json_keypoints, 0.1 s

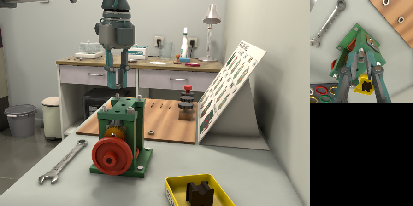R 750 98 188, 0 0 -100, 72 70 0, 16. Base. Camera 931 -569 336, -13 95 -28, 99 14 3
{"arm": {"points": [750.4, 97.4, 308.2, 737.0, 84.9, 188.2, 763.0, 110.1, 188.1]}, "base": [0.0, 0.0, 0.000]}

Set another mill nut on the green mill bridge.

{"arm": {"points": [750.7, 97.6, 301.1, 743.3, 89.9, 181.1, 757.5, 104.0, 181.0]}}
